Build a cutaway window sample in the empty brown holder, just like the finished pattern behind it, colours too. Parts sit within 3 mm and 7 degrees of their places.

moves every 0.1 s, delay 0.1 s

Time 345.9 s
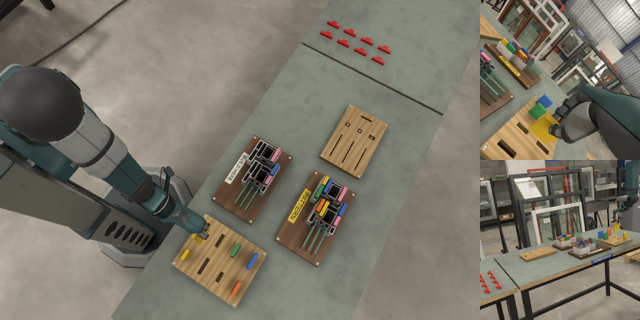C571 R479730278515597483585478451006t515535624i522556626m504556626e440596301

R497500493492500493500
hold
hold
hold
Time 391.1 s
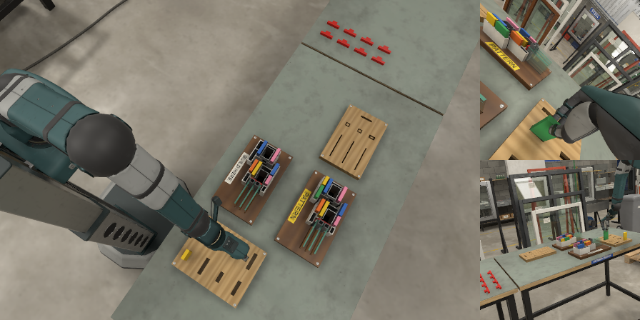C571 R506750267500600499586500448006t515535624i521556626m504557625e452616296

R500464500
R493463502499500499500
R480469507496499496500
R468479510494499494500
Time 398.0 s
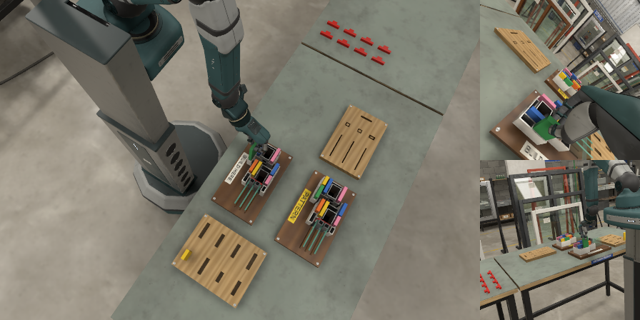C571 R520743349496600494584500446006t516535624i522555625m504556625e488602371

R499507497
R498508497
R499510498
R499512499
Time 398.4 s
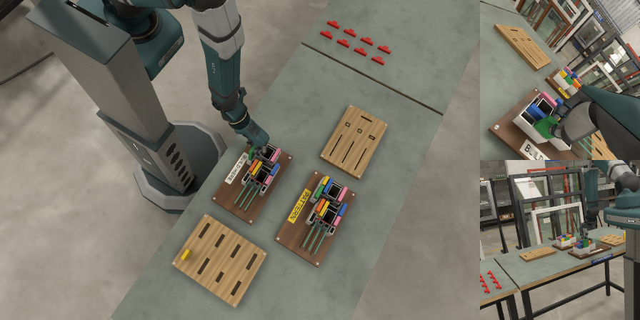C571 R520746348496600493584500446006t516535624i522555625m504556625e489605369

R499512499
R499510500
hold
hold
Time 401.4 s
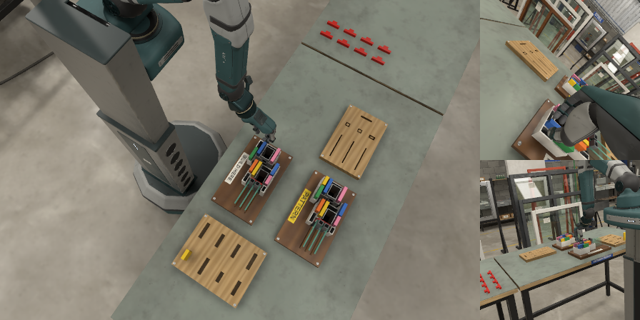C571 R526746360500600500585500447018t515530624i521563625m504563625e494605376

hold
hold
R500500500
hold
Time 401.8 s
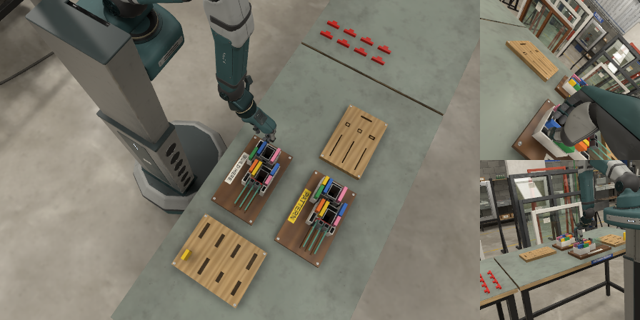C571 R527746360500600500585500448018t515530624i521563625m504563625e494605376

hold
B498500500
R500500500 B492500500
B483500500
B474500500
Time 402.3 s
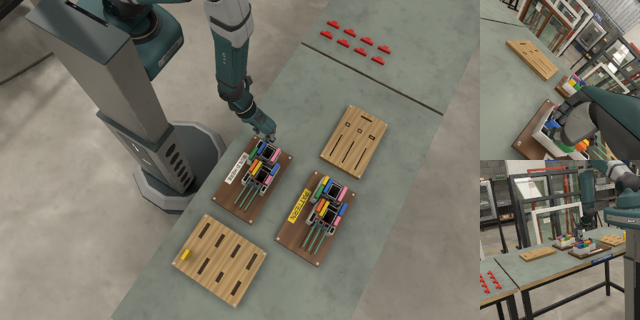C571 R526746359500600500585500448018t515530624i521563625m504563625e492605373

B466500500
B459500500
R500500500 B451500500
B445500500
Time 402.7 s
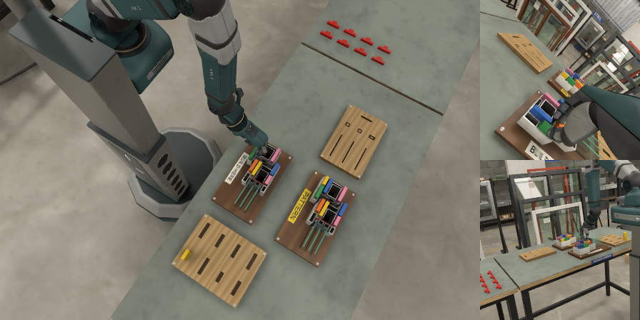C571 R518746347500600500585500448018t515530624i521563625m504563625e486605362

B440500500
B436500499
B433500499
B432500500
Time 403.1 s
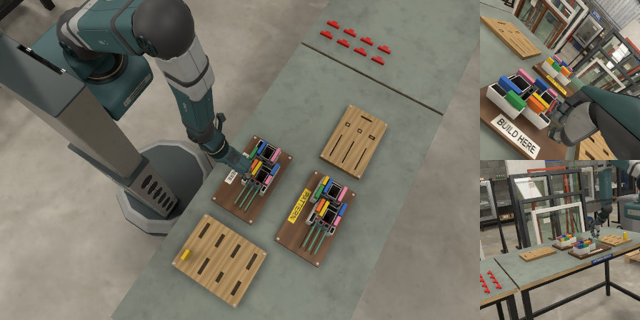C571 R505746325500600500585500447018t515530624i521563625m504563625e472605340

B431500500
B431500500
B433500500
B436500500
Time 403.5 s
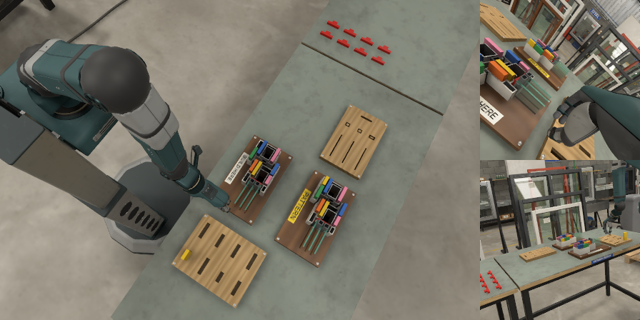C571 R489746299500600500585500447018t515530624i521563625m504563625e456605315

B440500500
B445500500
B451500499
B457500499
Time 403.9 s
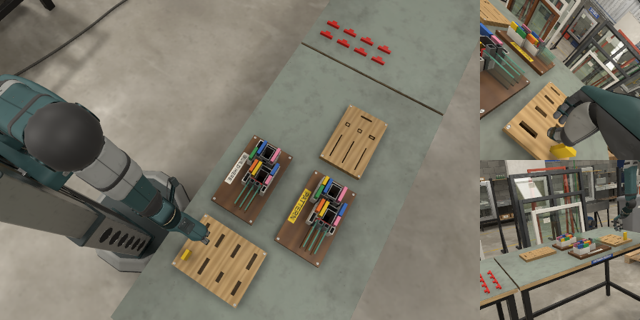C571 R473746274500600500585500447018t515530624i521563625m504563625e439605287

B465500500
B474500500
B483500500
B491500500
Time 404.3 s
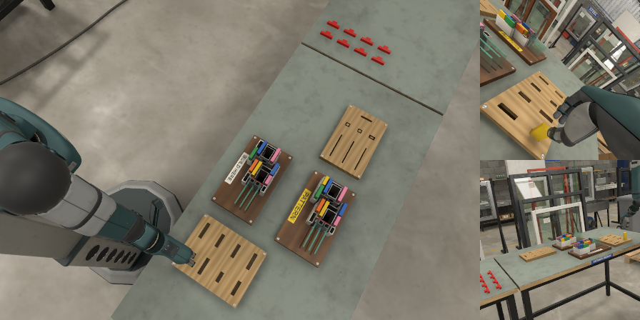C571 R466746263500600500585500447018t515530624i521563625m504563625e434605278

hold
hold
hold
hold
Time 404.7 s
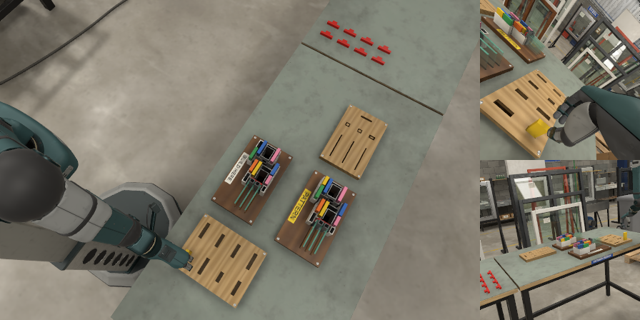C571 R465746261500600500585500447018t515530624i521563625m504563625e433605276

R500502500t500499500i500501500m500501500
R503512504t500495500i500505500m500505500
R506521507501499499500
R505521505
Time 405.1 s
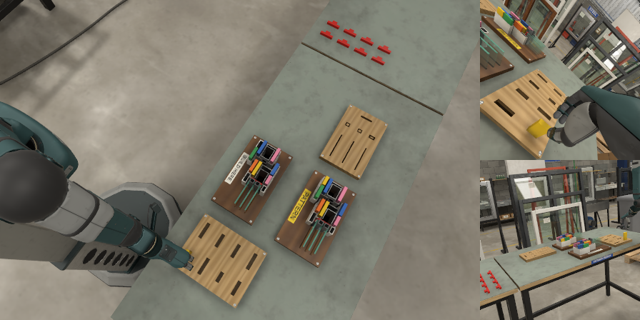C571 R465748262500600500585500448021t515529624i521565625m504565625e434607276

R502517502
R500509501
hold
hold
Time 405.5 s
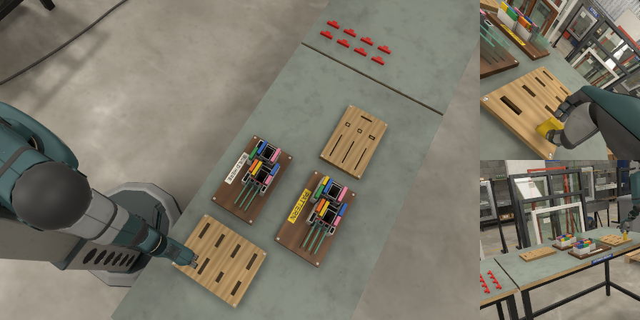C571 R467755263501600501585500448028t515525624i521568625m504568626e438615275

R500500500
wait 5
Rt500506500i500495500m500494500
hold
Rt500506500i500495500m500494500
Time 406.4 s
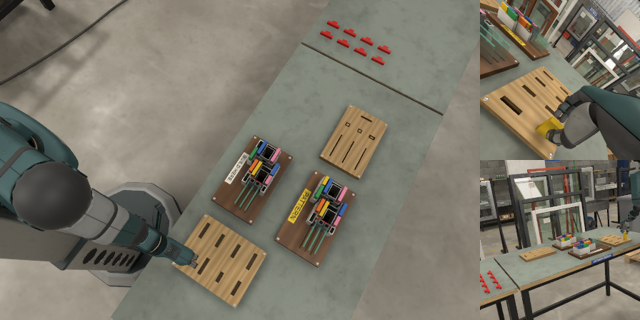C571 R467755263501600501585500448023t515528624i521566626m504565626e438615275

Rt500505500i500494500m500494500
Rt500504500i500495500m500494500
Rt500504500i500494500m500494500
Rt500505500i500494500m500494500
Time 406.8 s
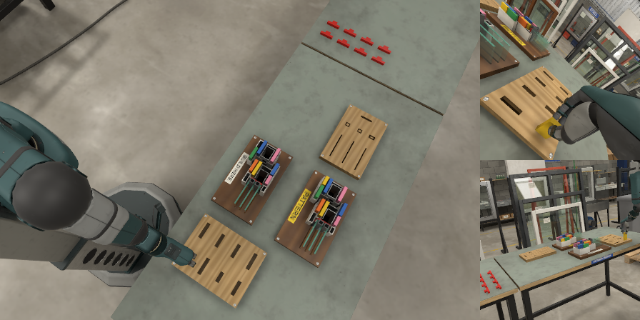C571 R467755263501600501585500448010t516534625i521559626m504558626e438615275

Rt499500500i500494500m500499500
Rt500504499i500498499m500498499
Rt501510497i500496498m500497498
Rt501516495i500494497m500495498
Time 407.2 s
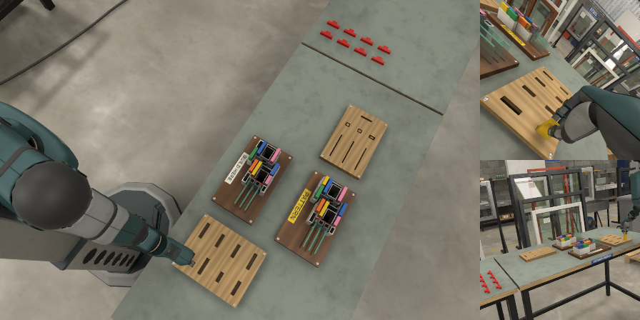C571 R467755263501600501585500448008t515533625i521556626m504556626e438615275

Ri500492497
R499496499t501515495i499491496m501494497
R499489500
R499483500i499491497
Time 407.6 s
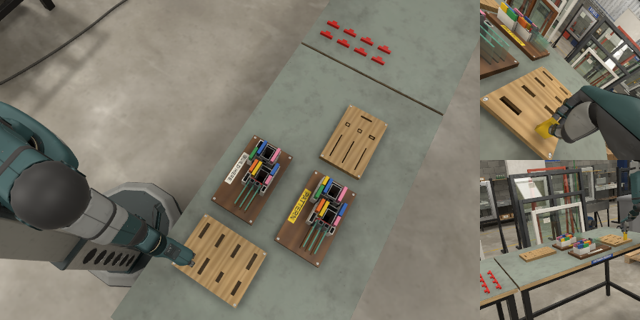C571 R466754263501600501585500448006t515535625i521556625m504556626e438614275

R499479499499500499500
R495477497497500497500
R488477494492499493500
R483477492488499490500
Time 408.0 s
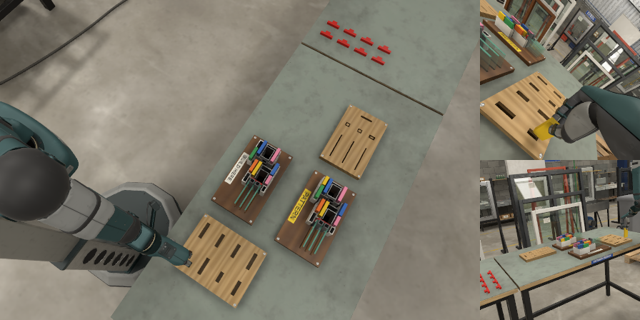C571 R465745262504600497585495448006t515535625i521556626m504556626e434606277

R482478492487499489500
R485478490487499490500
R489478486487500491500
R494484487489500493500
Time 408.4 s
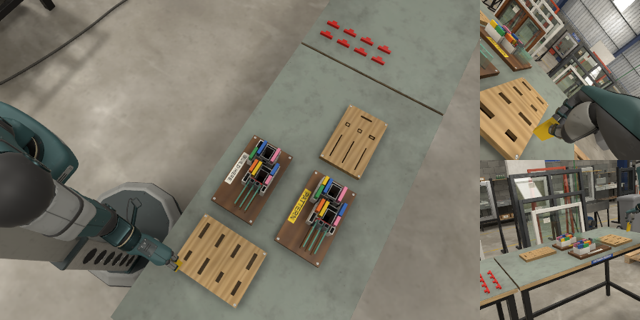C571 R459734257519596478584472453006t515535625i521556626m504556626e430604274

R498493493494500496500
hold
hold
hold
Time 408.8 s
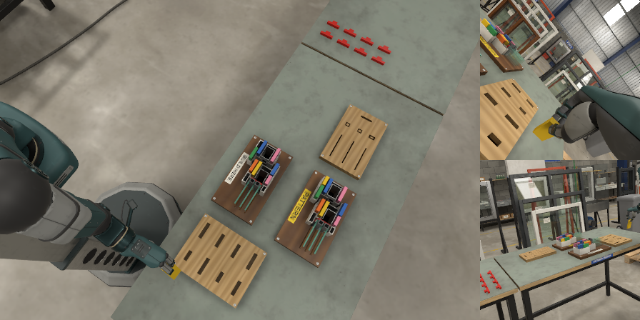C571 R458731255524593471582465455006t515535625i521556626m504556626e429604272

B502500500
B508500500
B516500500
B525500500
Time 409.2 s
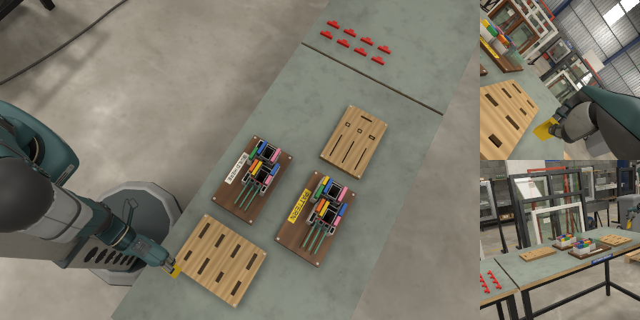C571 R459731256524593471582465455006t515535625i521556626m504556626e430605274

B533500500
B540500500
B547500500
B554500501
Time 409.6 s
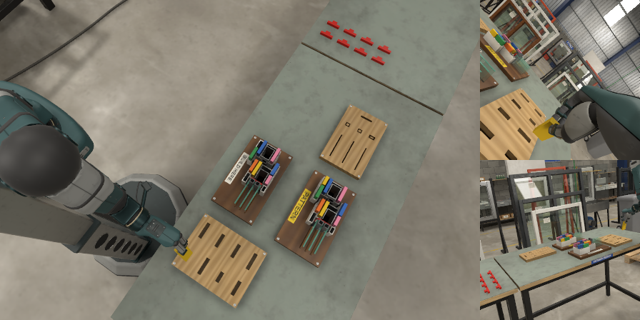C571 R467731269524593471582465455006t515535625i521556626m504556626e437605285

R500500501 B559500501
B563500500
B566500500
B568500500
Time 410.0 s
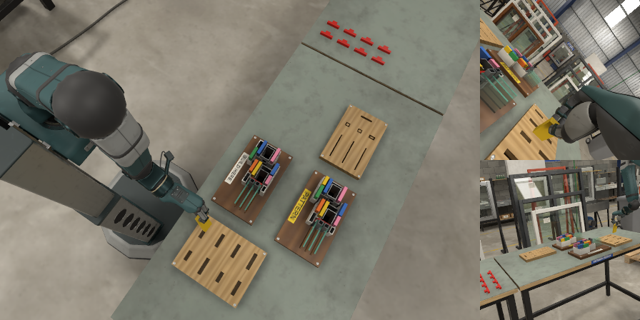C571 R481731292524593471582465455006t515535625i521556626m504556626e451605307

B570500501
B570500501
B569500500
B566500500
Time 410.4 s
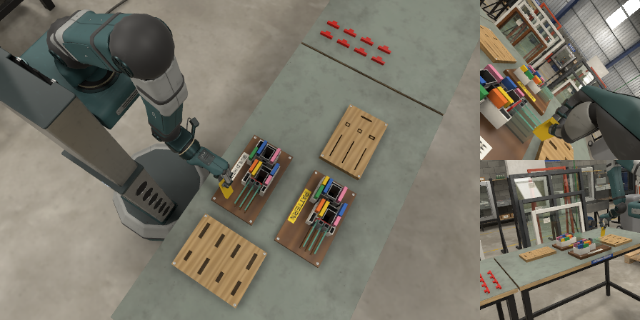C571 R498731318524593471582465455006t515535625i521556626m504556626e467605333

Rt502514495 B563500500
B559500500
B554500500
B548500501
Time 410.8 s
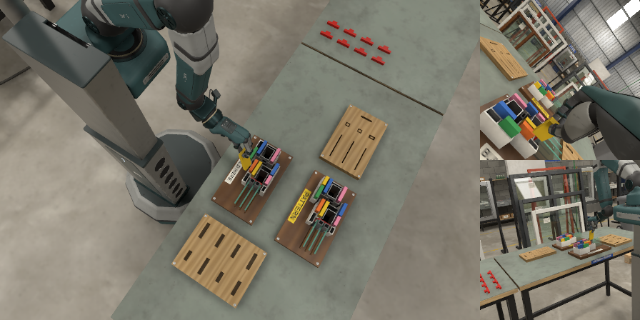C571 R512731341524593471582465455006t516535624i521556626m504556626e482605356

B541500501
B533500500
B525500500
B518500500
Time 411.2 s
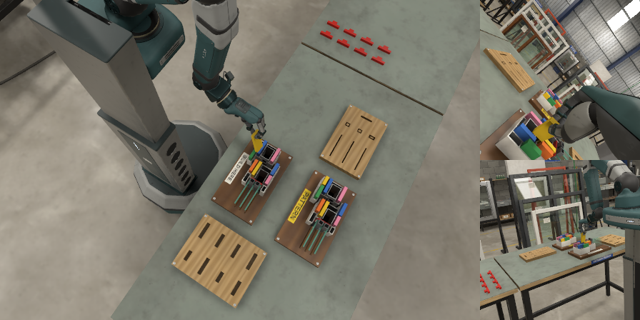C571 R521731357524593471582465455006t516535624i521556626m504556626e493605374

B509500500
hold
hold
R500503505501498504500
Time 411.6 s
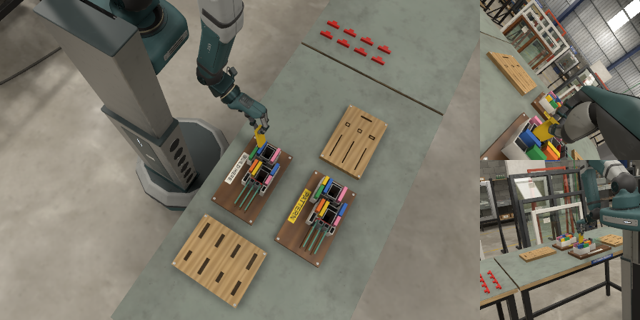C571 R522731359524593471582465455006t516535624i521556626m504556626e494605376

R501507511502496506500
R499516511499497502500
R496523507496498497500
R496516503497499497500
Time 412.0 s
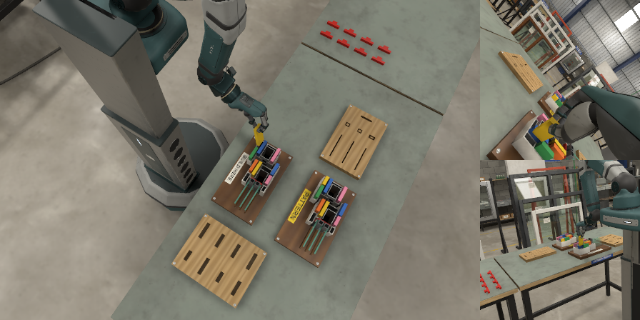C571 R522737362522593472585468459006t516535624i521556626m504556626e496607377

R499505501
hold
hold
hold
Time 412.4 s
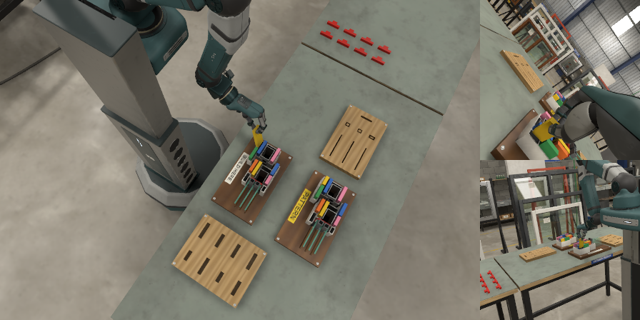C571 R521739363524592470585465460006t516535624i521556626m504556626e500614375

hold
R501500500
hold
hold
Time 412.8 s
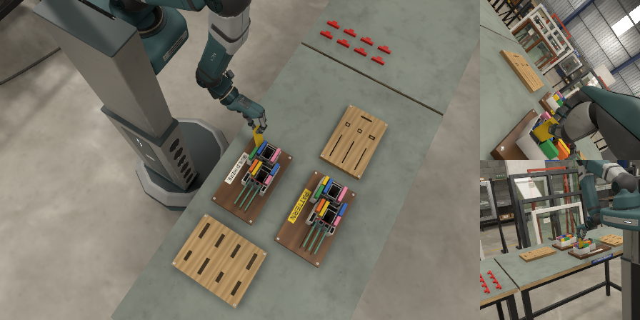C571 R522739363524592470585465460006t516535624i521556626m504556626e500614375

hold
R500504501499499499500
R499507501498499499500
R499507500
R500504500
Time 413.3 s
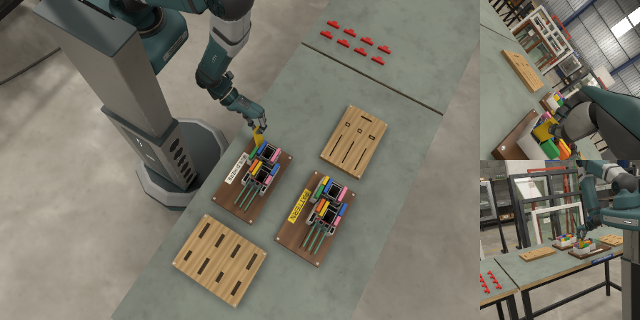C571 R522741363525592469585464461006t516535624i521556626m504556626e501616374

R499502502
R499501503
R499500503
R499500502501500500500
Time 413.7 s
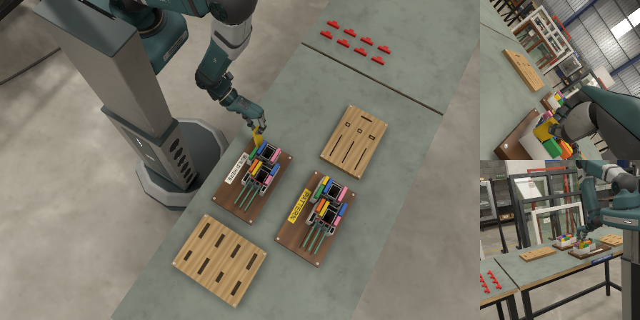C571 R521742363525592469585464462006t516535624i521556626m504556626e502618374

R503500498505501504500
R508499494509502509500
R510499492511502512500
R511500491511502513500
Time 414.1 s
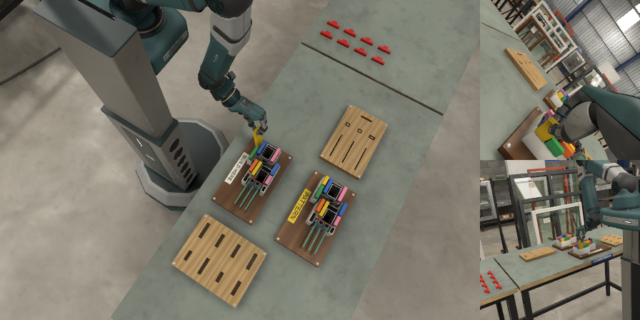C571 R523742363519595475586472458006t516535624i521556626m504555625e499613376

R512501490511502513500
R511501490510502512500
R506500494506501508500
hold
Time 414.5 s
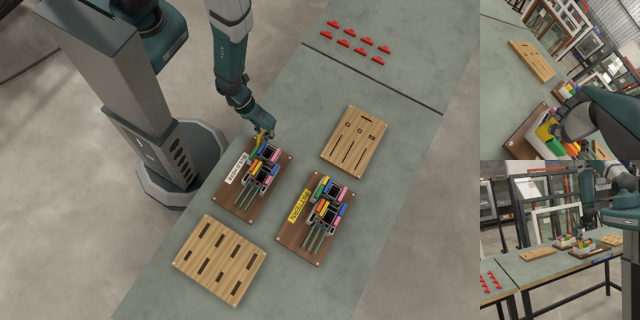C571 R527743359500600490588496453006t516535624i521556626m504555625e494604378

R500500500i499490496m500495498
hold
hold
hold
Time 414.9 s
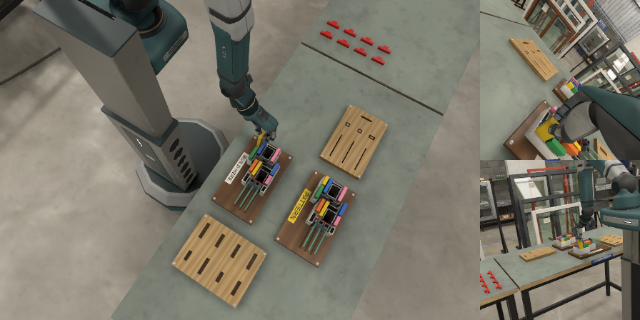C571 R527743359497600492588499452006t516535624i521556626m504555626e494603378

hold
R500500501
hold
hold
R499502499
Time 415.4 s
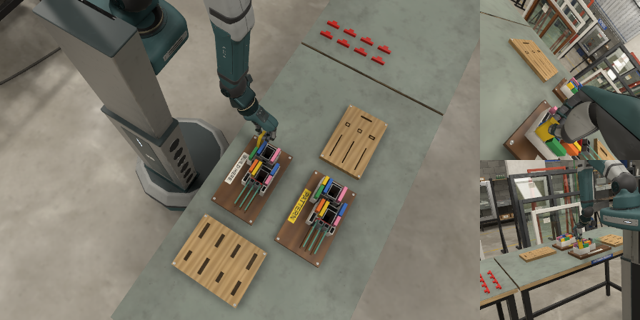C571 R527743359497600492588499453006t516535624i521556626m504555626e494603378

R498505497
R498507496499500501500
R498507496
R498510497
